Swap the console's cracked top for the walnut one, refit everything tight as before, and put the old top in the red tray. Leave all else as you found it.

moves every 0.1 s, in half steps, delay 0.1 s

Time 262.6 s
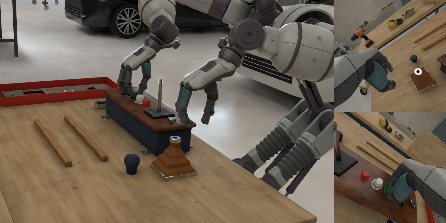C519 R476624669500600500412500453015t520537653i528571654m505574654e486530791 L524606548500600500588500547034t521470654i530415655m506415654e660571566

R496494504
hold
hold
R499496501t502521494i501487495m501493497
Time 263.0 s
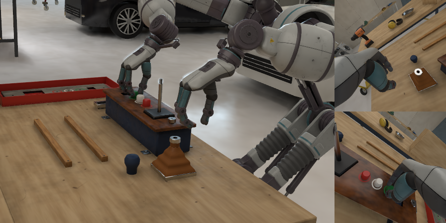C519 R476624669500600500412500453015t521537653i528571654m505574654e486530791 L524606548500600500588500547034t521470654i530415655m506415654e660571566

R500498500t500499500i500499500m500499500
Ri499500500m500501500
R500500500i499501500
Rt500500499m500501499
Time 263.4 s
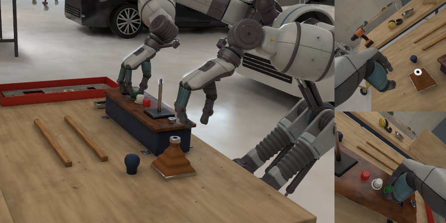C519 R476623669500600500412500453020t521534653i529573655m504576655e486530791 L524606548500600500588500547034t521470654i530415655m506415654e660571566

R500496503i500501500
R496474507t500496500i499505500m500505500
R487452520t500493500i500513499m501509500
R464454554t501492500i500515499m501511500e515478563
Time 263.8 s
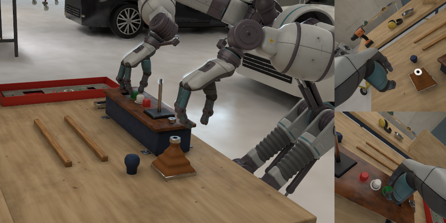C519 R475618671500600500412500453029t521530653i528579654m505582654e487527794 L524607548500600500588500547034t521470654i530415655m506415654e660571566

R441470587t501492500i501513500m501510500e519486597
R429490606t500492500i501510500m500510500
R427504609t500490500i501509500m500510500
R426518606t500489500i500510500m500510500e522526602
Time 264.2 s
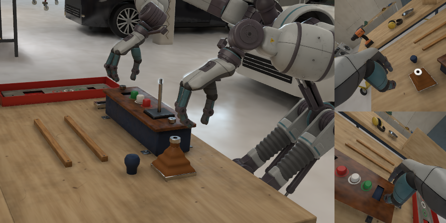C519 R461615692500600500412500453055t521520653i530595654m505595654e491528816 L524606549500600500588500547034t521470654i530415655m506415654e660571566

R430530602t500489500i500510500m500510500e523528590
R437550592t500490500i500510500m500510500e519536574
R447568579t500495500
R464572551
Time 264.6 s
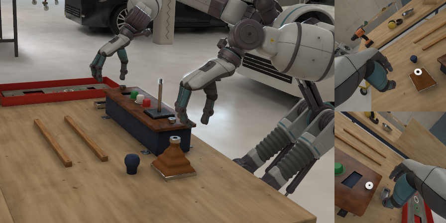C519 R447625712500600500412500453079t521508653i530607654m505607654e495536833 L524606548500600500588500547034t521470654i530415655m506415654e660571566

R483562525
R496536504
hold
hold
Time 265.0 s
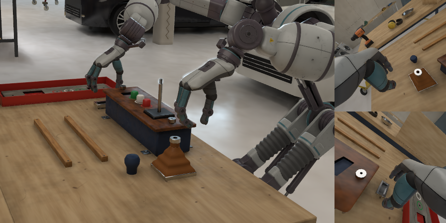C519 R445634715500600500412500453080t521508653i530608654m505608654e494541835 L524606548500600500588500547034t521470654i530415655m506415654e660571566

hold
hold
hold
hold
R500500500
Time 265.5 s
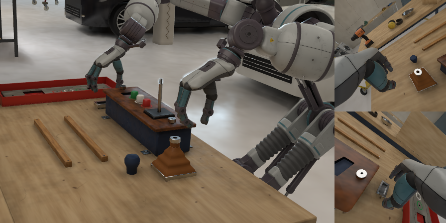C519 R445634715500600500412500453080t521508653i530608654m505608654e494541835 L524606548500600500588500547034t521470654i530415655m506415654e660571566

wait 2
R493518490500502500500
R486536479
R488552481e482520470
R492556488
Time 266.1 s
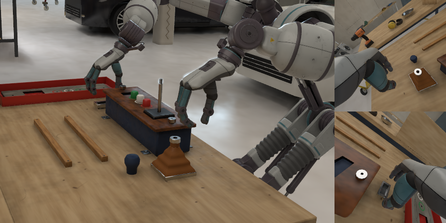C519 R443639712500600500411500454080t521508653i530608654m505608654e491544830 L524606548500600500588500547034t521470654i530415655m506415654e660571566

R497548494
R499532499
R501516501
hold
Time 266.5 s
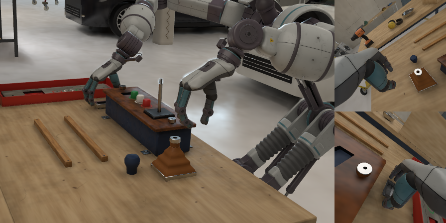C519 R443648712500600500411500454080t521508653i530608654m505608654e490548828 L524606548500600500588500547034t521470654i530415655m506415654e660571566

R500500500
hold
Rt500504500i500497500m500498500
Rt500508500i500494500m500495500
Ri500494500
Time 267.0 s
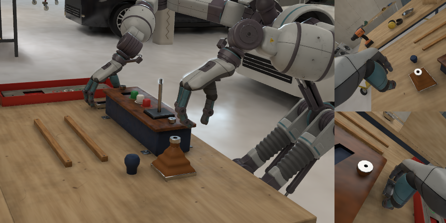C519 R443648712500600500411500454077t521510653i530606654m505607654e490549828 L524606548500600500588500547034t521470654i530415655m506415654e660571566

Rt500505500i500494500m500495500
Rt500504500i500494500m500495500
Rt500504500i500495500m500495500
Rt500499500i500500501m500495500
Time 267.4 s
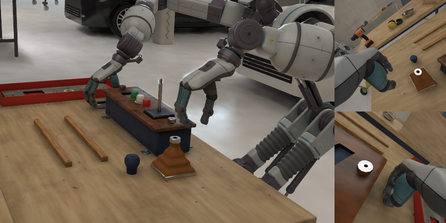C519 R443648712500600500411500454064t521516653i530599654m505601654e490549828 L524606548500600500588500547034t521470654i530415655m506415654e660571566

Rt501500500i500500501m501500500
Rt501509500i500495500m500499500
Rt501518498i500489498m500496499
R500496500t501523498i500486498m500493499
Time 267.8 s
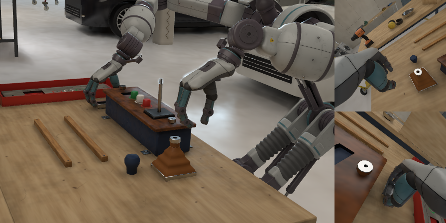C519 R443648712500600500411500454063t522516653i530599655m506600654e490549828 L524606548500600500588500547034t521470654i530415655m506415654e660571566

R500476500t501521497
R501448499t501522497i500485498m500492499
R507414493e513450507
R515390484e516434501
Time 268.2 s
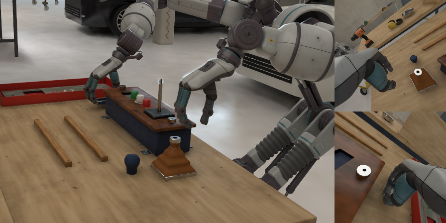C519 R443641711500600500411500454060t521518653i530598655m506599655e492543830 L524606548500600500588500547034t521470654i530415655m506415654e660571566

R530384468e512434487
R548398451e506442473
R565430429e495452449
R579464415e486464430
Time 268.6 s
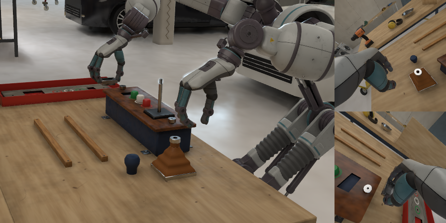C519 R451618703500600500411499454060t521518653i530598655m506599655e493530824 L524606548500600500588500547034t521470654i530415655m506415654e660571566

R581496409e480476416
R576514415
R554530441
R530536470500498500500
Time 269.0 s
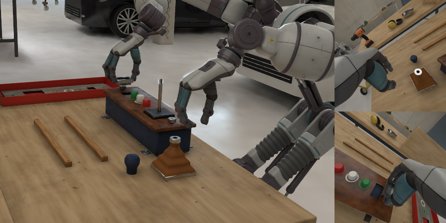C519 R468617685500600500411500454060t521518653i530598655m506599655e488528807 L524606548500600500588500547034t521470654i530415655m506415654e660571566

R511522491
R501508499
R500500500
hold
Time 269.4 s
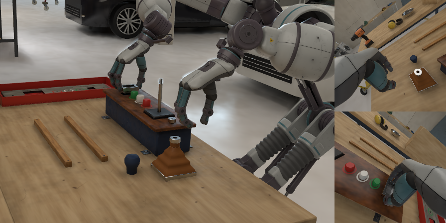C519 R470622682500600500412500453060t521518653i530598655m506599655e487530805 L524606549500600500588500547034t521470654i530415655m506415654e660571566

hold
hold
hold
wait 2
R499498501494502489500
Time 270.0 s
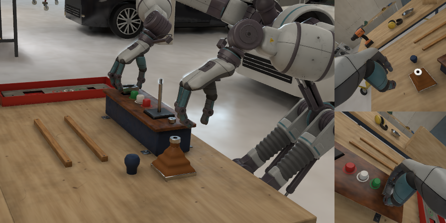C519 R470621682500600500412500453060t521518653i530598655m506599655e487530805 L524606548500600500588500547034t521470654i530415655m506415654e660571566

R497498503488502478500
R495498506486500476500
R495502506489500482500
R497506503494500489500
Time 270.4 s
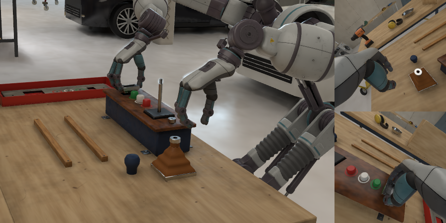C519 R470621683513599493412508453060t521518653i530598655m506599655e488534812 L524606548500600500588500547034t521470654i530415655m506415654e660571566

R499508499
R492506500e500500500
R486502503500500503500e501496501
R493500502505502510500e500492489
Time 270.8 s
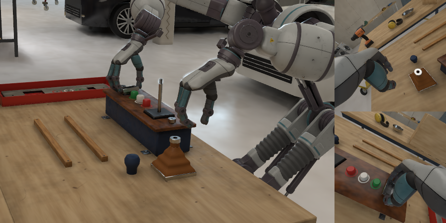C519 R469623683517598491412510453060t521518653i530598655m506599655e488535812 L524606548500600500588500547034t521470654i530415655m506415654e660571566

R501504499509502517500
R505508494512500522500
R508510494512500522500
R507512495508500515500
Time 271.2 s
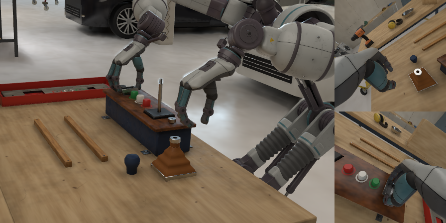C519 R469624683504600498411503454060t522517653i530597654m506598655e487532806 L524606548500600500588500547034t521470654i530415655m506415654e660571566

R503512497
R501508499
hold
hold
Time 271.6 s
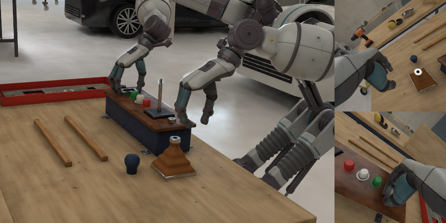C519 R470625682500600500411500454060t522517653i530597655m506598655e487532805 L524606548500600500588500547034t521470654i530415655m506415654e660571566

Rt500517498i500490499m500495499 L491512522t500501500i500499500m500498500
R500500500t500506500i500496500m500498500 L483524547t500505500i500495500m500495500
Rt501500500i500501500m500500501e501494499 L475536572t500506500i500493500m500493500
Rt501499500m500501500 L469544586i500495500
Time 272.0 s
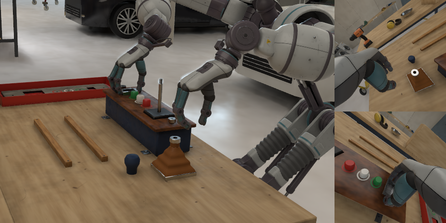C519 R470625682500600500411500454061t521517653i530598655m506599655e487532804 L522609553500600500588500547038t521471654i530413655m505413654e659570565

Ri500501500 L473538576
R500500500t500499500m500501500 L481528553
Rt500497500i500503500m500503500 L491514527t500501500
R500494500t499494500i500507500m500506500 L498506509
